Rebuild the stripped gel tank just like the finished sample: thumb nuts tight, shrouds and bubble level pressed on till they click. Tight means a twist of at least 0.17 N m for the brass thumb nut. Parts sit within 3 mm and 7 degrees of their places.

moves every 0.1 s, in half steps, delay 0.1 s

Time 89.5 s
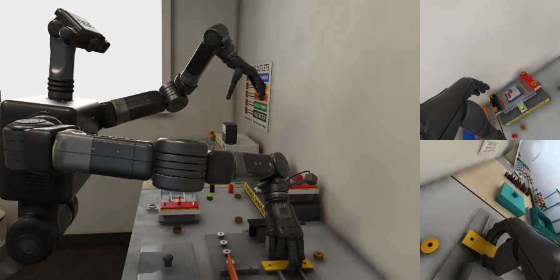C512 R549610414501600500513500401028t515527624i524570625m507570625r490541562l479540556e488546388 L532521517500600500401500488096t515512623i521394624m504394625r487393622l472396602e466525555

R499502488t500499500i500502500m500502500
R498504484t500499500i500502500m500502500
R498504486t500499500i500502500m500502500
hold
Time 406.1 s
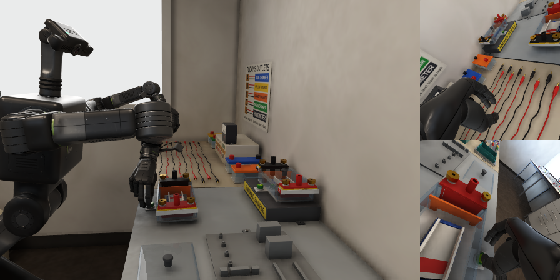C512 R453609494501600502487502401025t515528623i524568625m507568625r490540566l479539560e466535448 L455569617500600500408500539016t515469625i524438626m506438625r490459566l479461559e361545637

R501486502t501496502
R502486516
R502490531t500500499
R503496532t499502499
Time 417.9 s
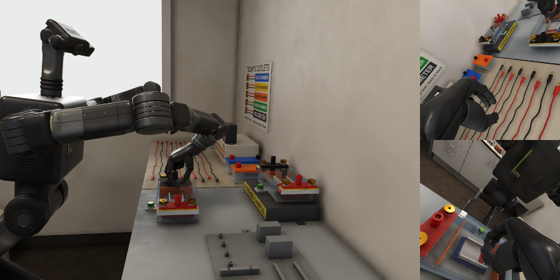C512 R477593502491600501401491494014t515533623i524562625m506562625r490543556l478542551e465530445 L455569617500600500408500539016t515469625i524438626m506438625r490459566l479461559e361545637

R493506498
R487502499
R485502498500500494500e500504485
R489504497501500489500e502506483
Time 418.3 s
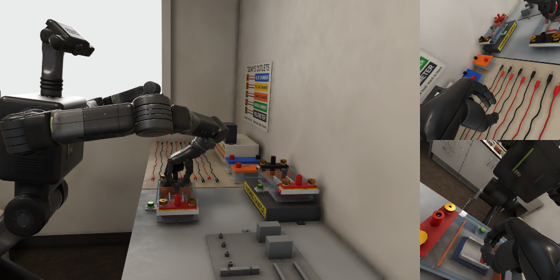C512 R476595502490600501401491494014t515533623i524562625m506562625r490543556l478542551e465531444 L455569617500600500408500539016t515469625i524438626m506438625r490459566l479461559e361545637

R491506496503500487500
R495506497501500489500
R497504497
hold
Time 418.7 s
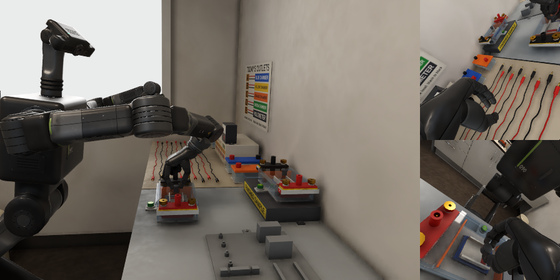C512 R475596501498600502400498494014t515533623i523562625m506562625r490543556l478542551e465531441 L455569617500600500408500539016t515469625i524438626m506438625r490459566l479461559e361546637

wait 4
Rt502523491i498487495m500489495
Rt501508498i499496499m500496499
Rt500499500i500501500m500501500
Rt500499500i500501500m500501500
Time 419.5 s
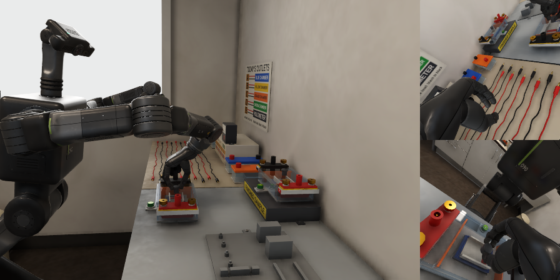C512 R475597501499600502400499494015t515532624i524562625m505562625r490543556l478542551e465531441 L455569617500600500408500539016t515469625i524438626m506438625r490459566l479461559e361546637

Rt500499500i500502500m500502500
Rt500499500i500502500m500502500
Rt500494500i500506500m500506500r500499501l500499501
Rt501487500i500511500m500512500r500500503l501497503
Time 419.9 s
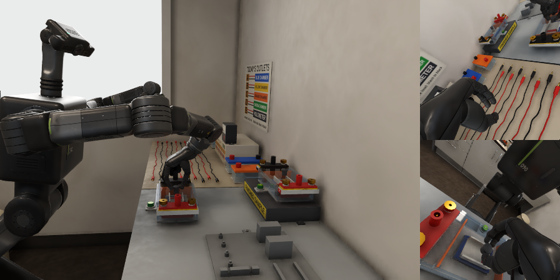C512 R475597501499600502400499494020t514529624i524565625m505565625r490543556l478542551e465531441 L455569617500600500408500539016t515469625i524438626m506438625r490459566l479461559e361546637

Rt501483500i500516500m501516500r500499505l500499504
Rt500484500i500515500m501515500r500497505l501498504
Rt500490500r500498506l501499506
Rl501499504
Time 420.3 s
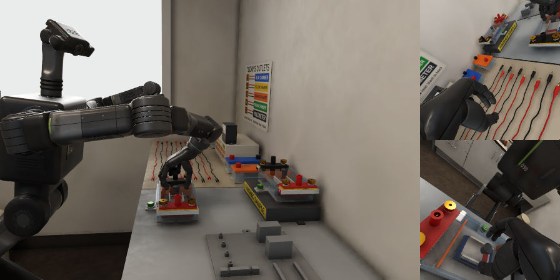C512 R475597501499600502400499494055t515512624i524582625m506582625r490541561l478540555e465531441 L455569617500600500408500539016t515469625i524438626m506438625r490459566l479461559e361546637

Rl500500503
Rr500500502
R498496499l500500501
R498482499
R499466496
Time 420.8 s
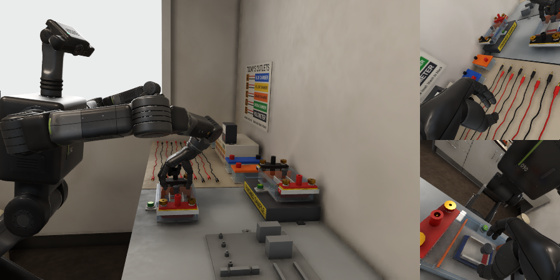C512 R475597501499600502400499494060t515509624i524584625m506584625r490540565l478539559e465531441 L455569617500600500408500539016t515469625i524438626m506438625r490459566l479461559e361546637

R500452485502508499500
R500444471502520499500e491468459
R501444456500532500500e486464440
R502448446500540500500e482468428
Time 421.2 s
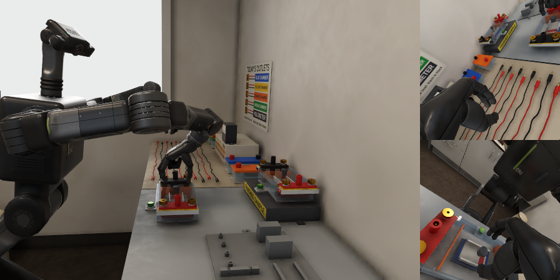C512 R475590500499600503400499497060t515509624i524584625m506584625r490540566l478539559e464528437 L455569617500600500408500539016t515469625i524438626m506438625r490459566l479461559e361546637

R503456441500542500500e479476423
R502460439500544500500e473476418
R502460439500544500500
R502462439498544501500
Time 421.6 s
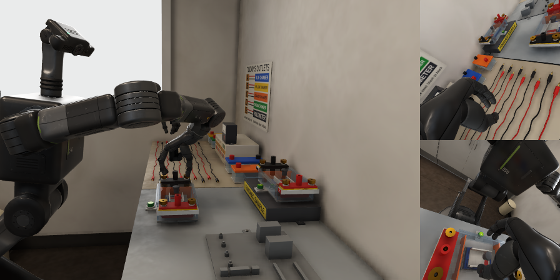C512 R476581490500600503403499523060t515509624i524584625m506584625r490540566l478539559e460522422 L455569617500600500408500539016t515469625i524438626m506438625r490459566l479461559e361545637

R505460441500544500500
R503460441500544500500
R502462439500544500500e456486431
R502462439500542500500e454482438
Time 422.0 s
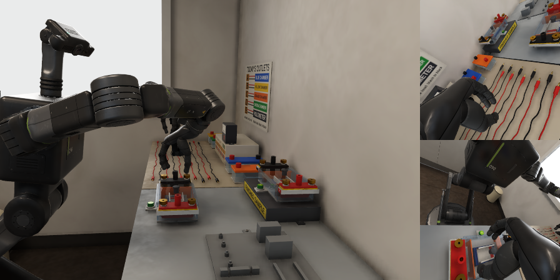C512 R477573478501600502416499554060t515509624i524584625m506584625r490540566l478539559e453519407 L455569617500600500408500539016t515469625i524438626m506438625r490459566l479461559e361546637

R503462441500542500500
R502464448500538500500
R500472454498532501500
R501478465500526500500
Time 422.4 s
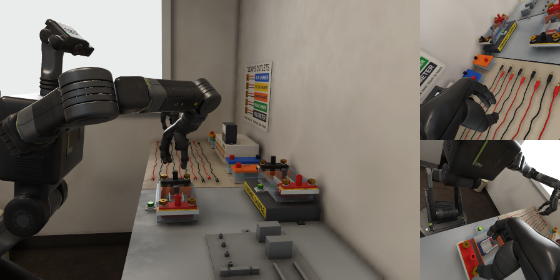C512 R477566467501600502434499575060t515509624i524584625m506584625r490540566l478539559e444517395 L455569617500600500408500539016t515469625i524438626m506438625r490459566l479461559e361545637

R501486479
R500492492500506500500
hold
hold
